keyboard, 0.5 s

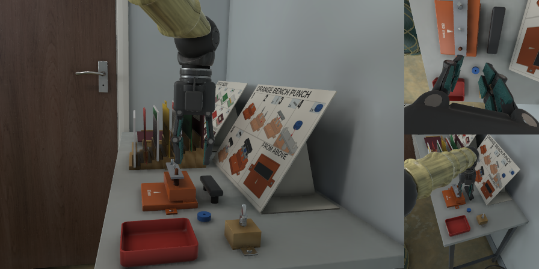R -13 159 632, 0 100 1, 100 0 -3, 44. Camera 287, 1 18 98, 100 -3 0

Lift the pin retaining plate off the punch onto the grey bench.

> a40 f12 w62 q13
